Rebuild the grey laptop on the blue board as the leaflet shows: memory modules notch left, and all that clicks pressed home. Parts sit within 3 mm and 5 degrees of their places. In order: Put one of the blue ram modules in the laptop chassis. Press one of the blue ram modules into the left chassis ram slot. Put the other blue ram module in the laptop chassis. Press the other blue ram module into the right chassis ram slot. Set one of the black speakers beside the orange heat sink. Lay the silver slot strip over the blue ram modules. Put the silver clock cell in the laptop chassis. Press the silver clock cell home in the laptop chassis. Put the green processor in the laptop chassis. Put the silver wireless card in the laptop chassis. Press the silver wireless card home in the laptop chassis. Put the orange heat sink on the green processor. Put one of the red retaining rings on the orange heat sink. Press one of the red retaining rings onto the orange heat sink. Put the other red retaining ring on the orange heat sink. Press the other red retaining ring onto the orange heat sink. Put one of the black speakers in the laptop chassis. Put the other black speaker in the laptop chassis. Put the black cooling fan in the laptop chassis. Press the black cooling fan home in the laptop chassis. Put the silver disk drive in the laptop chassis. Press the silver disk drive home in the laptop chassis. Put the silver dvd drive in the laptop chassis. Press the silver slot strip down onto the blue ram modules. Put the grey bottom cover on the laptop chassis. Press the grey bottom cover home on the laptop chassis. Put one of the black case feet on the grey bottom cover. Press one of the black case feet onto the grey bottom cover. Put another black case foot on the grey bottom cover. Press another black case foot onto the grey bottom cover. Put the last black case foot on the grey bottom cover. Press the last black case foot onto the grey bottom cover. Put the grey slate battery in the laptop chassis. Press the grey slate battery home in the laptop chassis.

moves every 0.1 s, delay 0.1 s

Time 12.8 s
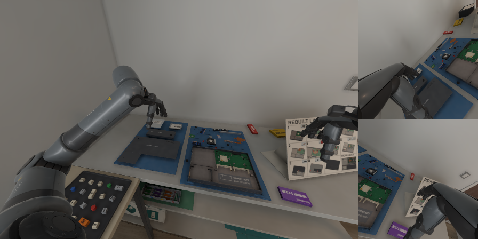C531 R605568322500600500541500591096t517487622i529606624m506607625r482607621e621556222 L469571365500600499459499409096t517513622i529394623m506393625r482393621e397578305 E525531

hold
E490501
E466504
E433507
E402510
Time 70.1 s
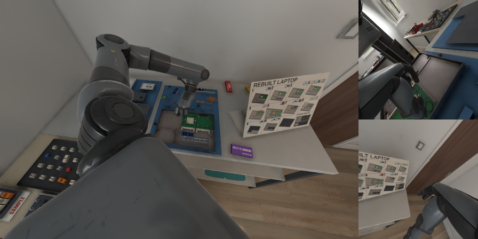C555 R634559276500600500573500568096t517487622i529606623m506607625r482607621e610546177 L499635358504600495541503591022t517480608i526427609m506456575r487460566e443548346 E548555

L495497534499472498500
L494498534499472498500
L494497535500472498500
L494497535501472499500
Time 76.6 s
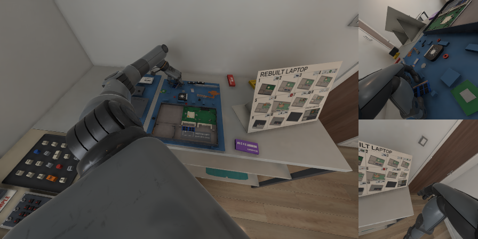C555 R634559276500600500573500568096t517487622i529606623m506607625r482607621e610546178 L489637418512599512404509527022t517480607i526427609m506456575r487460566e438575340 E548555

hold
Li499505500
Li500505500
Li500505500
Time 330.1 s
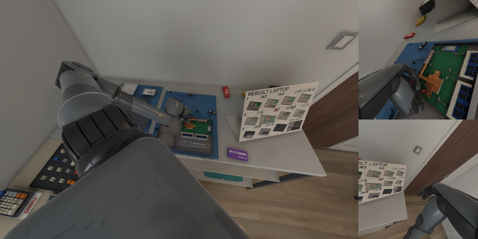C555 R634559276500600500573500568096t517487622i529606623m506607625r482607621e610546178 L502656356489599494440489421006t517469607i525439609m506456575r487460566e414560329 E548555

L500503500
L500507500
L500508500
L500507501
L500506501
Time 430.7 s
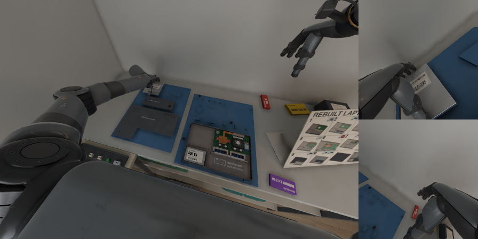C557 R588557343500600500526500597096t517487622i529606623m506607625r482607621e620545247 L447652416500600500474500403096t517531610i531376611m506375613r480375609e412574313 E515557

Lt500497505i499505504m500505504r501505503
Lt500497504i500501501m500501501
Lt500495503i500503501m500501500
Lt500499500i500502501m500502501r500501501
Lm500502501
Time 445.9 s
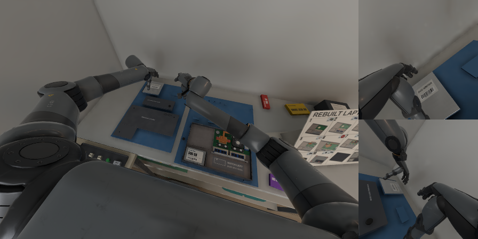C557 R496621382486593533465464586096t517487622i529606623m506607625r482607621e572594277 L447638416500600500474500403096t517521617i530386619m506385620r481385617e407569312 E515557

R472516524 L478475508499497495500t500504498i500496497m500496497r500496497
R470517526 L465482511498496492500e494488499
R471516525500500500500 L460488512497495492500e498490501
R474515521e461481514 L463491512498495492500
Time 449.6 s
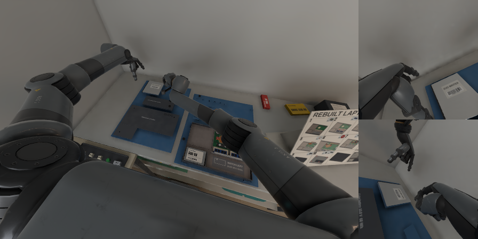C557 R477632399487593533465464586000t536579594i529607623m506540566r487537563e542583288 L426626423517598497485499401072t517513622i529394624m506456575r487460567e405562313 E515557

R500505499t499499500e501505500 L500505499e500506500
R500513499e500513500 L500514499e500514500
R500521500e498519500 L500522500e501520500
R500524501e497520500 L500524501e501521501
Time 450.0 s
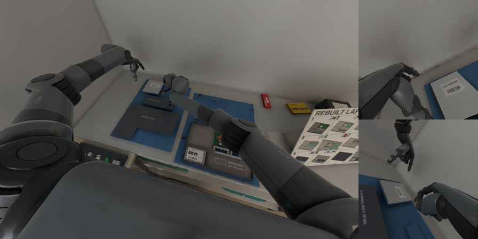C557 R477633398487593533465464586000t535577595i529607623m506540565r487538560e542582288 L426626423517598497485499401072t517513622i529394624m506456575r487460567e405562313 E515557

R500523501e498520500 L500522500e501521500
R500520500e499520500 L500519500e500520500
R500517499e501520500 L500518499e500519500
R500513499e504519501 L500513500e498517500
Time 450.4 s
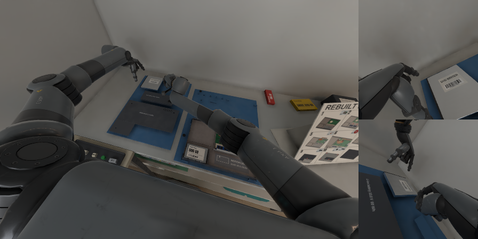C557 R477634399487593533465464586000t535577595i529607623m506540565r487538560e541582288 L426627423517598497485499401072t517513622i529394624m506456575r487460567e405562313 E515557

R500506500e504512502 L500506500e498510500
hold
hold
hold
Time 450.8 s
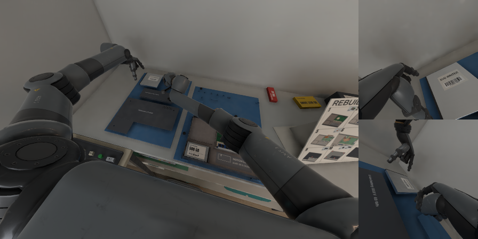C557 R477632399487593533465464587000t535577595i529607623m506540565r487538560e542582288 L426625423517598497485499401072t517513622i529394624m506456575r487460567e405562313 E515557

hold
hold
hold
hold
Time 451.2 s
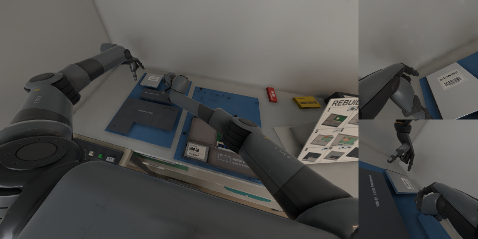C557 R477632399487593533465464587000t535577595i529607623m506540565r487538560e542582288 L426626423517598497485499401072t517513622i529394624m506456575r487460567e405562313 E515557

hold
hold
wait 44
R501504499 L500504499t500492502i499507502
R501507498 L501509498t500490503i499508503r500500499
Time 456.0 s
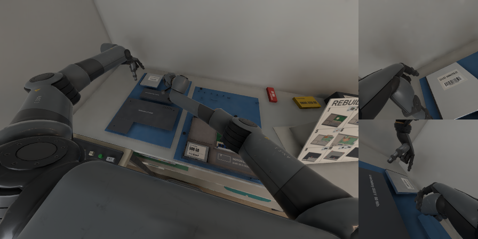C557 R477632399487593533465464586000t535577595i529607623m506540565r487538560e542583288 L426626423517598497485499401071t517513622i529394624m506456575r487460567e405562313 E515557

R501508497e503501500 L501511497t500487503i499511503m500500498r500500498
R502508497e504499501 L501510498t500498500i500502500m500501500r500500499
R502509499 L501510499t500496501i500503501m500500499
R501510499 L501510499t500493501i500506501m500500497r500500497
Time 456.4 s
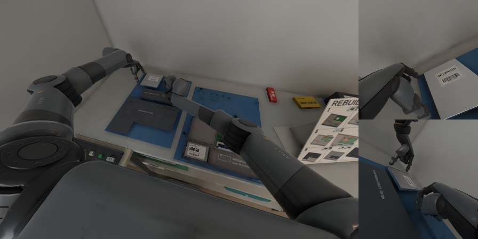C557 R478636397487593533465464586000t535577595i529607623m506540565r487538560e543583288 L426631422517598497485499401056t517502624i528404626m506456574r487460566e405564313 E515557

R499510499e496500500 L500510500t500502499i500499499m500500501r500500501
R500509500e496498501 L500509500t500501500i500499500m500500501r500500501
L504505499t500498500i500501500m500500499r500500499
L508501497t500504499i500498499m500500501r500500501
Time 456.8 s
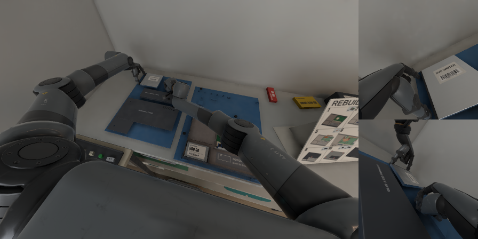C557 R478640397487593533465464586000t535577595i529607623m506540565r487538560e541583287 L427635422517598497485499401056t517502625i528403626m506456574r487460566e406566313 E515557

R500500499i500504497 L511500496500501500500
Ri500504497 L512500497t500506498
Ri500504498 L511500498t500499500i500501500
Ri500503498 L510500498t500492501i499507501m500500497r500500498
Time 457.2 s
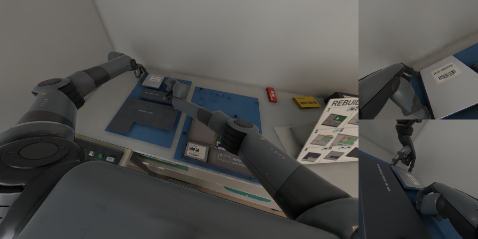C557 R478640397487593533465464586000t535577595i529607623m506540565r487538560e540583287 L431635421517598497484499401059t516505623i528403625m506456575r487460567e406566313 E515557

R498500501i500503497 L509499498t501492502r500500497
R496500501i500504497 L507499498t501496501i500503500
R495500501i500503497e494495502 L508500498t502500500i500497499m500500497r500500497
R496499501i501505497 L510500498t503501500m500500498
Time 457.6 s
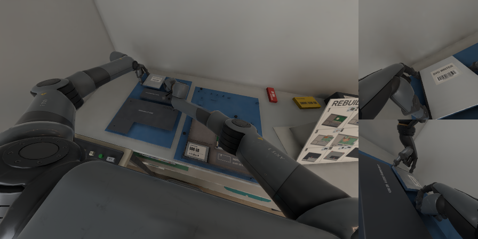C557 R477641398487593533465464587000t535577595i529607622m506540565r487538560e539583287 L434635420516599497484499401054t514501624i528405626m506456572r487460564e405566312 E515557

R496495500i501505497 L509497498m500499500r500499500
R496492499i501506497 L508493499t505503500m500500502r500500502
R496490499e507492505 L508491499500501499500
R495491499i501509497e506490506 L507491499
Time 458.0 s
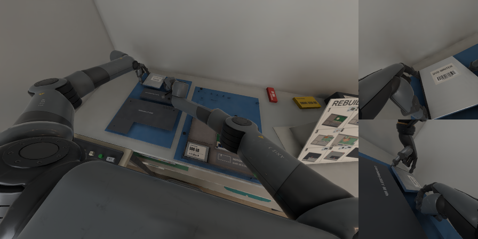C557 R477639398487593533466464587000t535577595i529603622m506540565r487538560e539581288 L434633420516599497484499401056t513502624i528404625m506456572r487459564e404566312 E515557

R494494498i501510497e503494504
Ri501511496
Ri501512496
Ri501513496
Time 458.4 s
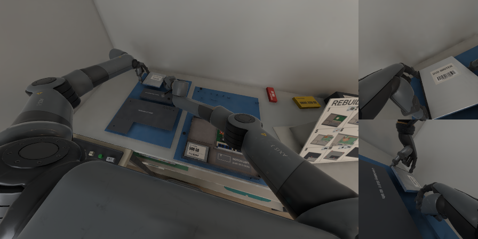C557 R477637398487593533467464587000t535577595i529603621m506540565r487538560e542579290 L434631420516599497485499401056t513502624i528404625m506456572r487460564e404565312 E515557

hold
Ri501513496
hold
Ri501513495
R494497498i501513495 L507499499
R494492498i501514495e498494500 L507494499e502493502
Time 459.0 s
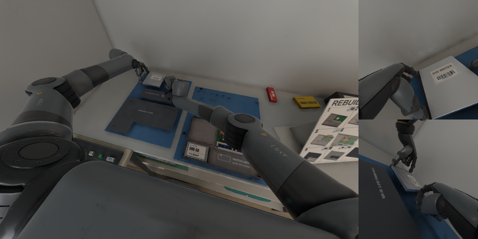C557 R477637398487593533467464587000t535577595i529606622m506540565r487538560e542579290 L434631420516599497485499401056t513502624i528403625m506456572r487460564e404565312 E515557

R494485498i501514494e497486500 L507487498e501486501
R493478498i502515494e498478501 L507479498e501480501
R493473497i502514493e501476502 L508475497e500479501
R493472497e502476502 L508474498e500478501
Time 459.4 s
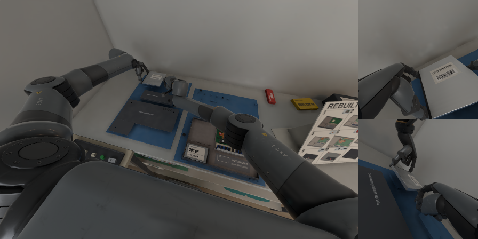C557 R478637399487593533467464587000t535577595i529609621m506540565r487538560e542579290 L434631420516599497485499401056t514502624i528403625m506456572r487460564e404564312 E515557

R493475498i501513493e499477501 L508478498e501480501
R495479499i501506496e497477501 L505480499m500500501r500500501e502481501
R500485500i500499500e497480499 L499485500t500501500i500499500m500500503r500500502e502482501
R500492500i499495502e496488498 L500492500t500501500r500500502e502488501
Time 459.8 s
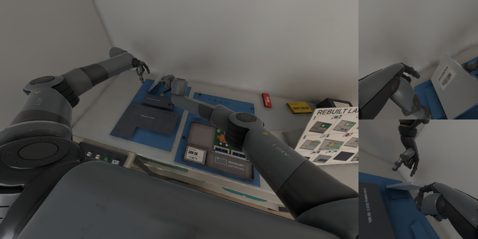C557 R476635398487593533465464587000t535577595i531620617m506540565r487538560e542578290 L436629420517598497484499401058t517504624i528403625m506456572r487460565e403564312 E515557

Ri499495502e498496499
R500500500i500498500
Ri500499498
hold
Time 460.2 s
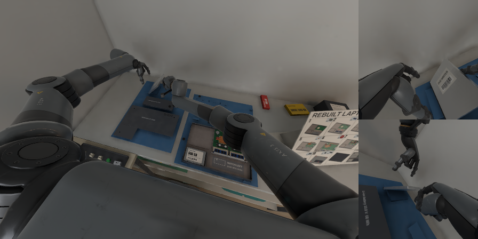C557 R476637398487593533465464587000t535577595i529609622m506540565r487538560e541579290 L436631420517598497484499401060t517505624i528402625m506456575r487460566e404564312 E515557

Ri500501496
hold
R501499499i500500498 L500500499
R504499495i500501499 L503500495
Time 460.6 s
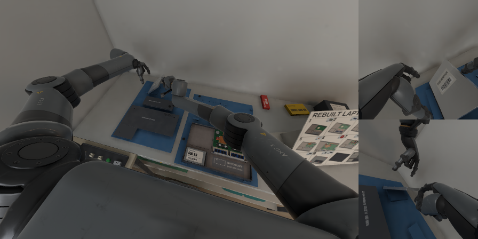C557 R476637398487593533465464586000t535577595i530609619m506540565r487538560e541579290 L436631420517598497484499401060t517505624i528402625m506456575r487460566e404564312 E515557

R508500490498500499500i500499501 L508501489
R514500483i500500502e535499502 L514501481
R518500475498499499500 L518500475
R522501470i500498502 L521501470
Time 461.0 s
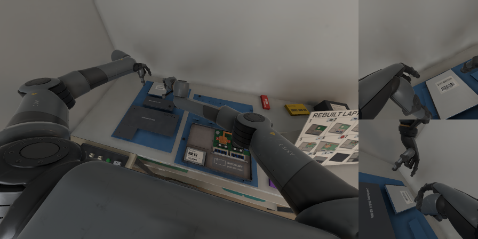C557 R479637394488594532465466587000t535577595i530610619m506540565r487538560e551579290 L439631415517599497484499401060t517505624i528402625m506456575r487460566e400564309 E515557

R525501467498500500500i500500501 L524502467
R526502466497500500500 L525503466
R525502466497499499500 L526503466
R525502466497499499500e538498485 L526502466
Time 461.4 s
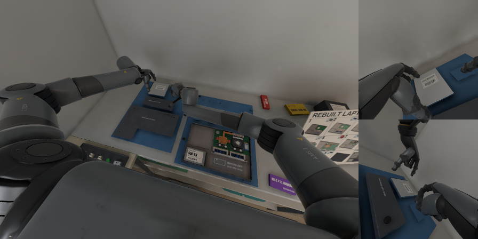C557 R490637380488595529464468588000t535577595i529610621m506540565r487538560e571581286 L449632401516599497484500401060t517505624i528402625m506456575r487460566e393563303 E515557

R526501466e536496484 L525502465
R526502466498500499500 L525503465499500500500
R525502466497500499500 L525503466
R525503466497500499500 L525502466
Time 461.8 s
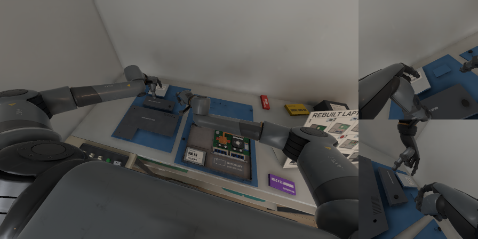C557 R501638365489596527463471588000t535577595i530610621m506540565r487538560e587581278 L461634386516599497484499401060t517505624i528402625m506456575r487460566e389564298 E515557

R525502467497499499500 L525502466
R526502466 L525503466e500507497
R526502466498500499500 L525503466500499499500e501507498
R525502466497500499500 L525503465
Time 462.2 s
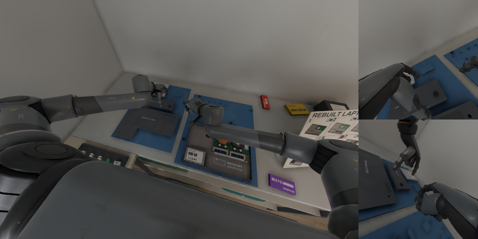C557 R512639350490597524462474589000t535577595i530610621m506540565r487538560e600580267 L472635371516599497484499401060t517505624i528402625m506456575r487460566e388567296 E515557

R525502467497500499500e523488475 L525502466499500500500
R525502467498500499500e522486474 L525502466
R525502467498499499500e521486471 L525503466
R525502466497499499500 L525503466500500500500
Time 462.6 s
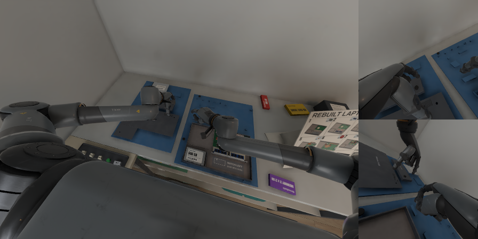C557 R523639335491597521462477590000t535577595i530610621m506540565r487538560e611575256 L483635356517599497485499401060t517505624i528402625m506456575r487460566e390572295 E515557

R526502466 L525502466
R525501467498500499500 L525502466
R525501467498500499500 L525503466
R524502468 L524503467
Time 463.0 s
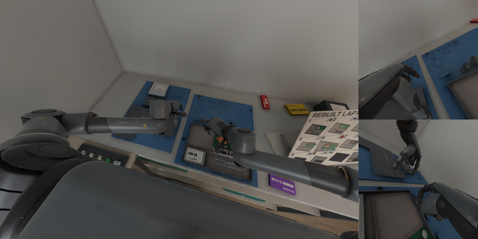C557 R535640320492598518461481590000t535577595i530610621m506540565r487538560e619569241 L494637341517599497485499401060t517505624i528402625m506456575r487460566e394581295 E515557

R523504469 L523503468e518518503
R519509476499499500500 L518508475
R513514484 L512513484
R506515493 L506515493
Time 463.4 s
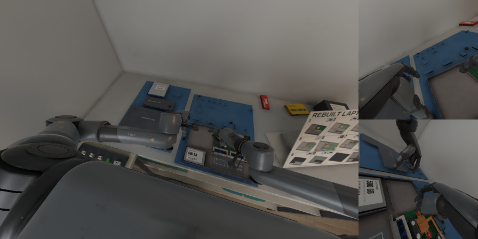C557 R544642307492598517461482590000t535577595i530610621m506540565r487538560e622563226 L504639328517599497485499401060t517505624i528402625m506456575r487460566e401590296 E515557

R501513498 L502513498
R500508500 L500508500
L499503500500499500500
hold
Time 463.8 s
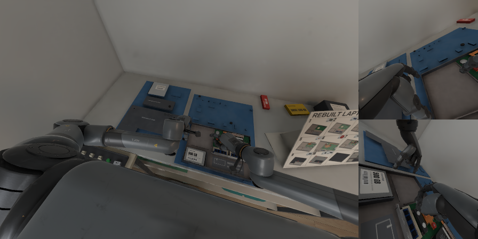C557 R546647305492598516461482590000t535577595i530610621m506540565r487538560e622565224 L506644326517599497485499401060t517505624i528402625m506456575r487460566e403593294 E515557

hold
hold
hold
hold
R500491500 L500491500
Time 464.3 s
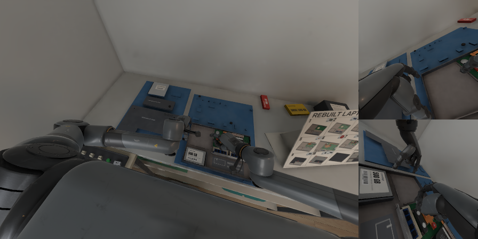C557 R546647305492598516461482590000t535577595i530610621m506540565r487538560e622565224 L505644326517599497486499401060t517505624i528402625m506456575r487460566e403593294 E515557

R500480500e503483502 L500482500
R499472500 L497474503
R496468504 L492470509e492483508
R488474517501500500500 L483478522
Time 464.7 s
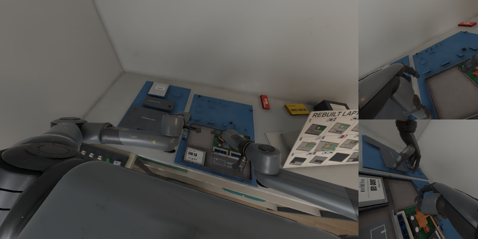C557 R546638305492598516461482590000t535577595i530610621m506540565r487538560e623559224 L504635327517599497486499401060t517505624i528402625m506456575r487460566e402591295 E515557

R479484531502501500500 L473490535
R472492540502501501500 L468496542500501499500
R469497545502500501500 L467498543
R468499545503500501500e482523548 L467498541
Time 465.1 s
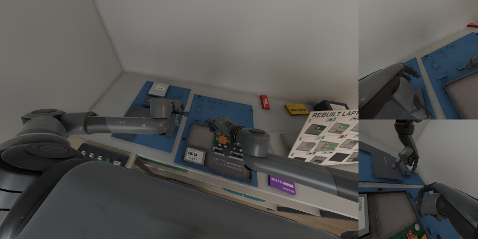C557 R536632319491598518461480590000t535577595i530610621m506540565r487538560e621562236 L493631342517598497485499401060t517505624i528402625m506456575r487460566e394580295 E515557

R469500544503500501500e479519546 L467497541
R469500544503500501500e476518543 L467497541500500499500
R469500545503501501500e473517540 L467497541
R469500546503501501500e470514538 L467497541
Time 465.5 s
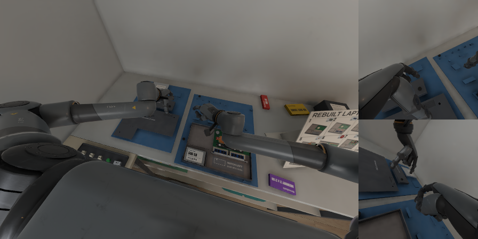C557 R522632339490597522461476589000t535577595i530610621m506540565r487538560e612570257 L478629360518598496485499401060t517505624i528402625m506456575r487460566e387569294 E515557

R469499545504500501500e468512535 L467497542
R469500545504500501500e466511532 L468498541
R470500545503501502500e464509530 L468498541500500500500
R469500545503501502500e461507528 L467497541
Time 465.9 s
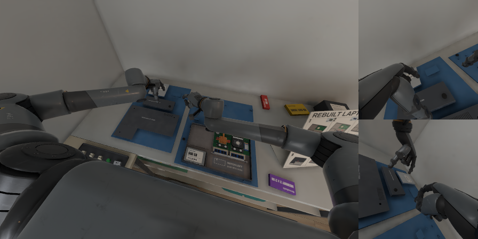C557 R508632359489596526462472588000t535577595i530610621m506540565r487538560e598576273 L463629378519598496485499401060t517505624i528402625m506456575r487460566e386563294 E515557

R469500545504500501500e459506526 L467497541500500499500
R469500545504500501500e456504524 L467497541
R470500545503501501500 L467498541
R472500543503501501500 L467497541
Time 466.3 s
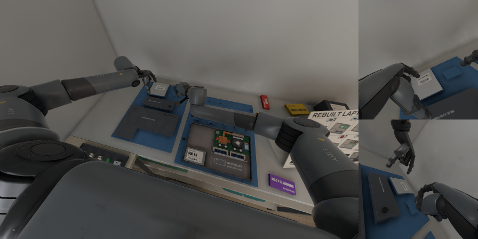C557 R494632379488595529463468587000t535577595i530610621m506540565r487538560e580577285 L449627397520598495485499401060t517505624i528402625m506456575r487460566e389561298 E515557

R475500539503500501500 L468497541
R482501529503500501500 L470497539
R489501518 L473498535501500500500
R496501509 L479498525
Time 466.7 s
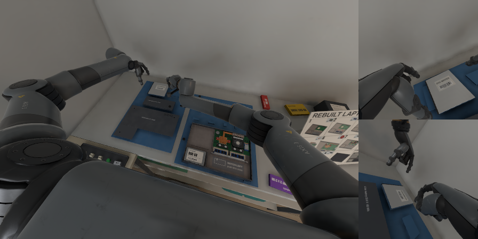C557 R484632394487594532464465586000t535577595i530610621m506540565r487538560e560577291 L435627414521598495484498401060t517505624i528402625m506456575r487460566e396562306 E515557

L486497516
L493498508
hold
hold
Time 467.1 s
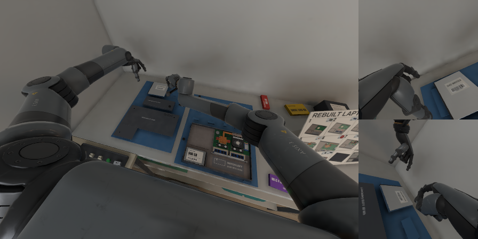C557 R483632395487594533464465586000t535577595i530610621m506540565r487538560e556577291 L430626420521598496484499401060t517505624i528402625m506456575r487460566e403564311 E515557

hold
R500500500
R500504500e500504501 L500505500e501502501
R500512500e500512501 L500513500e501510501
R500520500e500519500 L500520500e501519501
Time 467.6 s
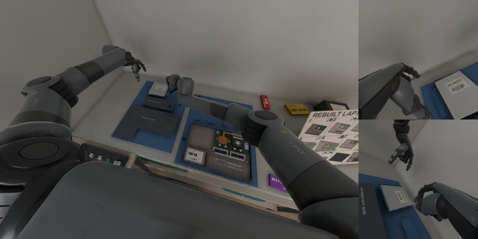C557 R483632395487593533464465586000t535577595i530610621m506540565r487538560e556577291 L430626421520598496484499401060t517505624i528402625m506456575r487460566e403563311 E515557

R500525500e498523499 L500525500e502523501
R500523500e498522499 L500523500e502521501
R500519500e500519500 L500518500e501518501
R500518499e501519500 L501517500e500519501
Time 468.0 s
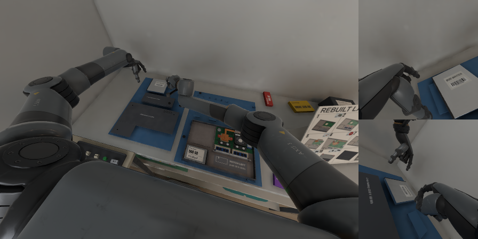C557 R483634395487594533464465586000t535577595i530610621m506540565r487538560e555578291 L430628420520598496484499401060t517505624i528402625m506456575r487460566e403564311 E515557

R500516500e502518501 L501516500e500519500
R500511500e503514502 L500511500e499515500
Re502506501
L500499499
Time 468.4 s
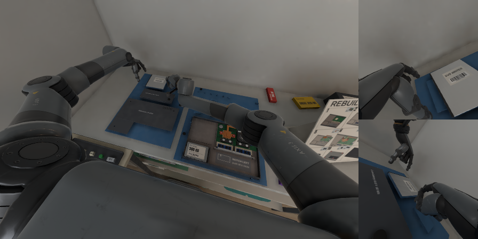C557 R483632395487594533464465586000t535577595i530610621m506540565r487538560e556577291 L430626421520598496484499401060t517505624i528402625m506456575r487460566e403563311 E515557

hold
hold
hold
R501504501501500501500 L501504500499501500500
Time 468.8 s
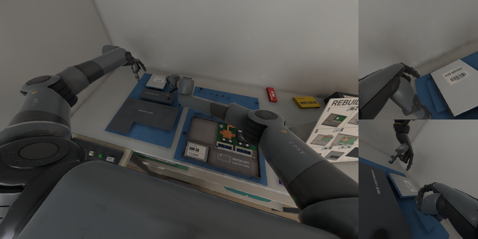C557 R483632395487593533464464586000t535577595i530610621m506540565r487538560e556577292 L430626421520598496484499401060t517505624i528402625m506456575r487460566e403563311 E515557

R501508500 L501507500
R501510500501500501500 L502508500
R501511500502500501500 L503508500500501500500
R501510499502500501500 L502508500
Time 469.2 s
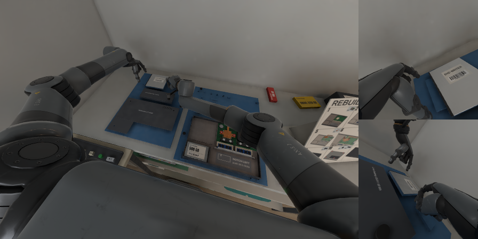C557 R483635395486593534464463586000t535577595i530610621m506540565r487538560e555580290 L430628421520598495484498401060t517505624i528402625m506456575r487460566e404564312 E515557

R501509499 L501507501499501500500
R500508500501500500500 L501507500
R499508500 L501507500
R499508500 L500508500
